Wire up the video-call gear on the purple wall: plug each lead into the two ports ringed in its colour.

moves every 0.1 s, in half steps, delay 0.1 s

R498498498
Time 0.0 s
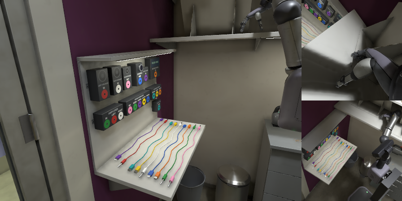C517 R638485517500600500423500564081t513490603i518589604m503590605r489590602e633476445

R490492481500490500500
R478480456500476500500e493500485
R466468431500464500500e483502483
R459460416500456500500e475506484
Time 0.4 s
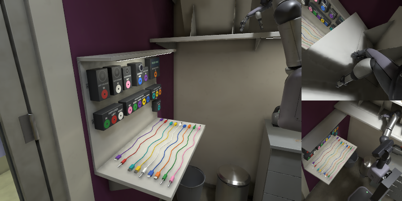C517 R637484515500600500419500559081t513490603i518589604m503590605r489590602e633476444

R464466427500462500500e477506488
R476478452500474500500e486504495
hold
R495496490
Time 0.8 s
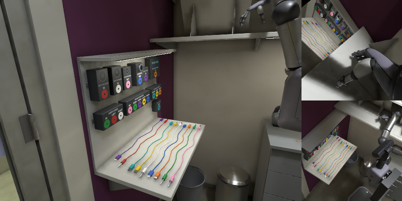C517 R632479504500600500410500543081t513490603i518589604m503590605r489590602e630477442

hold
hold
hold
hold
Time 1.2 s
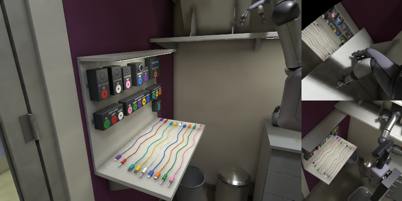C517 R632479504500600500409500542081t513490603i518589604m503590605r489590602e629477442

hold
R496498498
hold
R496498496
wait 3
B501501501
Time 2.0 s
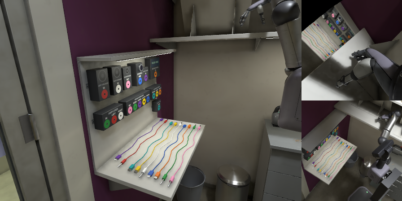C517 R631479504500600500409500542081t513490603i518589604m503590605r489590602e629477441

R498498498 B507506508
B519515521
B531526534
B540534544
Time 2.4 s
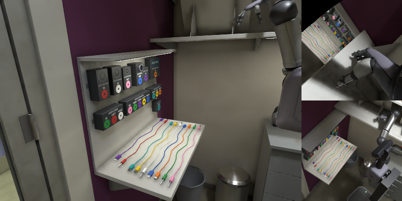C517 R620479503499600500407499537081t513490603i518589604m503590605r489590602e618477440

B544539550
B545540552
B541536548
B534529539
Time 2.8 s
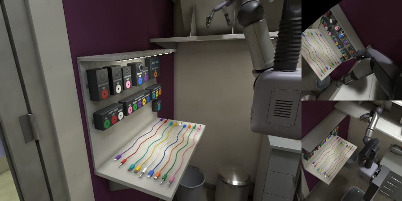C517 R581479498500600500403500525081t513490603i518589604m503590605r489590602e594477437

B523520526
B511509512
hold
hold
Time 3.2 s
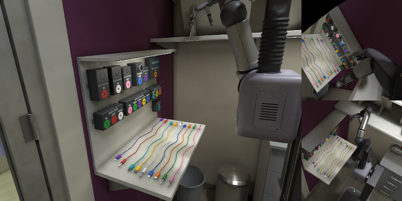C517 R562479493500600500402500519081t513490603i518589604m503590605r489590602e577477432

hold
hold
hold
hold
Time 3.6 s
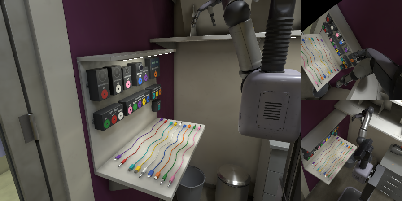C517 R565479494500600500402500519081t513490603i518589604m503590605r489590602e578477433

hold
hold
hold
Ri499500500m500490501r500495501
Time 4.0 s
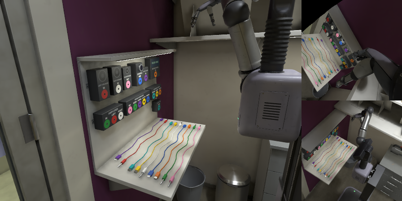C517 R565479494500600500402500519081t513490603i518589604m503590605r489590602e578477433

Ri497500500m500463490r500472498
Ri496500500m501450470r501448478
Ri496500500m502462462r502453460
Rm502482470r501473458
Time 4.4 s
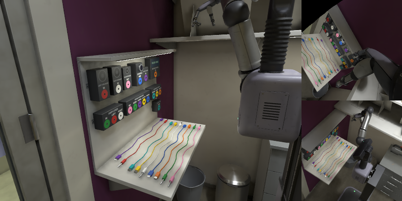C517 R565479493500600500402500519065t513490603i515589604m504546587r491549592e578477433

Rr500493474
Rm500498494r501499489
Rm500500495
R490496503503496506500
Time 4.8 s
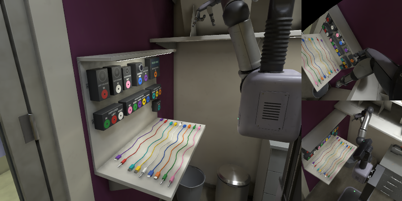C517 R565479493500600500402500519060t513489603i513588604m505536565r491534557e578477433

R471490516509490517500m500500498r500500499
R451486528514482529500
R438484539517478538500
R432482542519476542500
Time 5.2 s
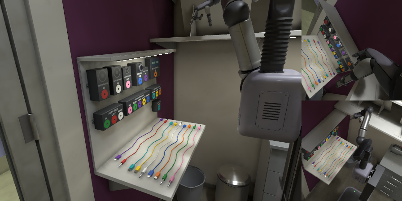C517 R559478497488599505401488511060t513489603i513588604m505537562r492534556e578477434

R430482544520474544500
R430482544520474546500
R428482544520474546500
R439484537517478540500
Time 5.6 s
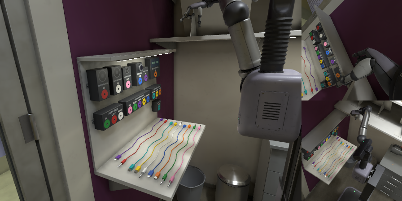C517 R549475504468594511405468498060t513489603i513588604m505537562r492534556e580477438

R458490525512486527500
hold
hold
hold
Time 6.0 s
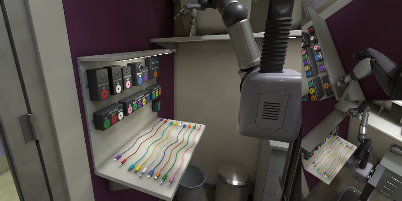C517 R542474508454588513412455488060t513489603i513588604m505537562r492534556e580477441

hold
hold
hold
R474504478493488507500
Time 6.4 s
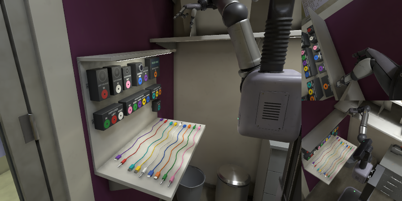C517 R542474508453587513412454488060t513489603i513588604m505537562r492534556e580477441

R447510457487478517500
R427514440480468524500
R418516431476464528500
R418516425475462530500
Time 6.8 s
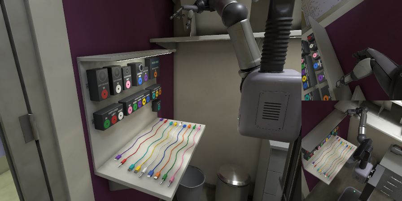C517 R535475502445584502417446482060t513489603i513588604m505537562r492534556e579477440

R420514423473460532500
R425512419473462532500
R427510415473462532500
R431508414473464532500
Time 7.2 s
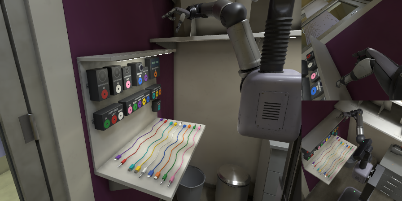C517 R522477490434572478432431475060t513489603i513588604m505537562r492534556e578478438

R435508412473464532500
R439506411473466534500
R443506411471466534500e497500484
R447504411471470536500e507496487
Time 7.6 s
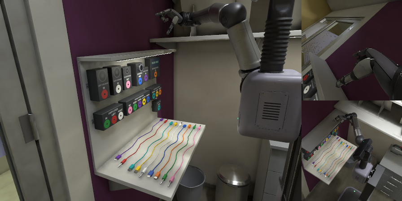C517 R512478476429556456450417475060t513489603i513588604m505537562r492534556e576478434

R453502412469470535500e511496491
R459500414469474535500e518492498
R463500415467476535500e516494499
R467500417465480537500e512494499
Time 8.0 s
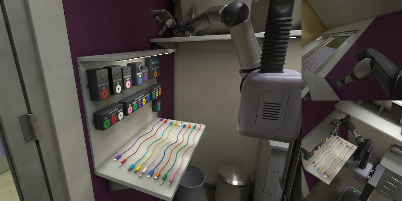C517 R505478463429534438470406483060t513489603i513588604m505537562r492534556e577477433

R469504419465484537500e510496505
R472504423463488537500e511496511
R476506426461492535500
R480508432459496535500
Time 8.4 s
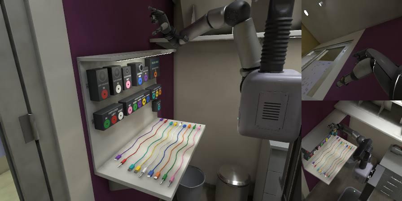C517 R500477450431507428490401500060t513489603i513588604m505537562r492534556e579477433

R483512436457500532500e499502512
R485516443455506530500e498502522
R486518449456512526500e496502522
R490522457456518522500e491504513
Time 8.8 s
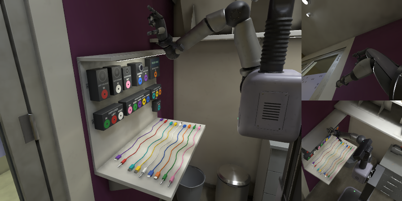C517 R498478441432478430507403523060t513489603i513588604m505537562r492534556e579477435

R493528461456522518500e484506505
R495534467457528514500e482508498
R496538474457532508500
R498542478460536503500
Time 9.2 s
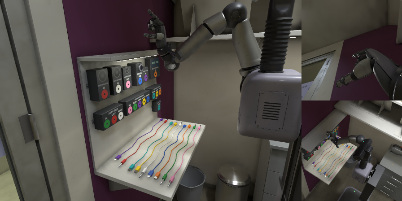C517 R496482436428457446521412543060t513489603i513588604m505537562r492534556e577477436

R500546482460538497500
R501552486464540493500
R501554490467540489500
R503558492469540483500
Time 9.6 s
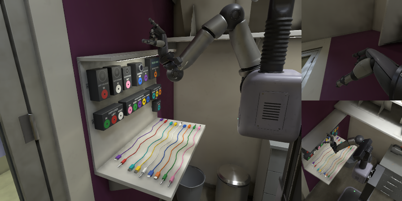C517 R496488434419449472530422556060t513489603i513588604m505537562r492534556e575479436

R504556494472538480500e485506489
R504542494479528484500e489504485
R504526496489518489500
hold
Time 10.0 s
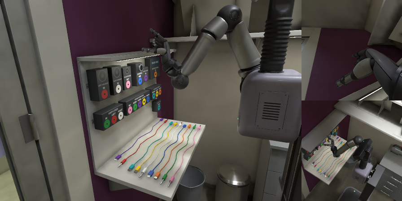C517 R496496435411454494534428560060t513489603i513588604m505537562r492534556e572480435

hold
hold
R500498498
R500500498498502500500
R502516496493510491500
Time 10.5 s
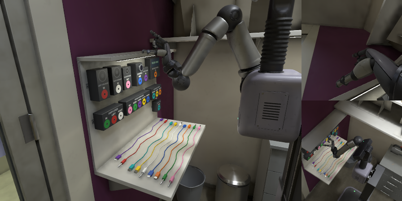C517 R496498435411455497534428560060t513489603i513588604m505537562r492534556e572480434

R506536497487522483500e495502490
R508554497482530472500e493504489
R510562497481534466500
R512566497481534462500
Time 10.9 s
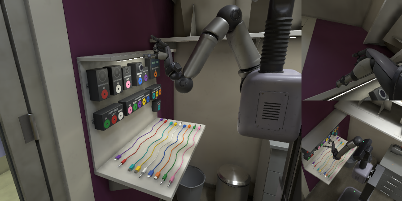C517 R497503435407464509534429561060t513489603i513588604m505537562r492534556e572480433

R514568499481534460500
R516568499483532458500
R516568499484528456500
R516570497486526453500
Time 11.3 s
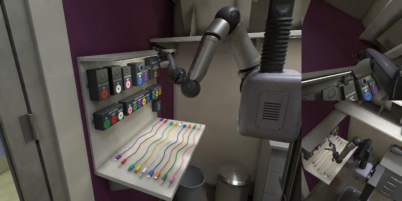C517 R499514436405485528530428562060t513489603i513588604m505537562r492534556e570481433

R518570498486524453500e500500496
R518570496486520451500e505496484
R519570494486518451500e505496486
R519570494486514449500
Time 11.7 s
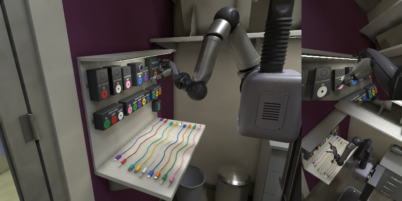C517 R502526436409511540519426565060t513489603i513588604m505537562r492534556e570481433

R519572494484512448500
R519572494484510446500
R519572492482506446500
R517572487482502446500
